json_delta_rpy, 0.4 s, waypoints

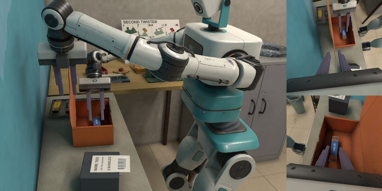R 523 11 45, -1 64 -77, 100 1 0, 37. L 609 180 249, 0 -33 -94, -100 -1 1, 29. Base. Camera 532 988 610, -18 -89 -43, -98 18 4

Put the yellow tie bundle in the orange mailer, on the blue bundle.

{"right": {"position": {"x": -0.2, "y": -15.7, "z": 33.6}, "rotation": {"roll": 0.1, "pitch": -0.1, "yaw": 0.0}}, "left": {"position": {"x": 0.2, "y": 0.0, "z": 0.0}}, "base": {"forward": 0.1, "left": 0.0, "turn_left": 0.0}}
